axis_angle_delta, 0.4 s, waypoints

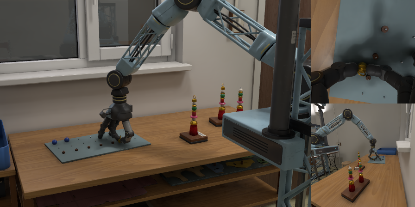R 676 415 21, 1 1 -100, 95 31 1, 13, tips 0 -21 157, 30 107 170, 0 15 159, -30 109 170. Base. Camera -875 940 629, 88 -39 -26, -41 -91 0

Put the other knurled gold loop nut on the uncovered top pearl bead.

position: 0.2 -2.3 5.3; rotation: -0.41 0.77 0.49 0.8; gripper: 0.0; thumb: 0.0 0.4 -0.2; index: 0.0 -0.9 0.5; middle: 0.0 -0.6 -0.3; ring: 0.0 -0.6 0.4
base: 0.0 0.0 0.1
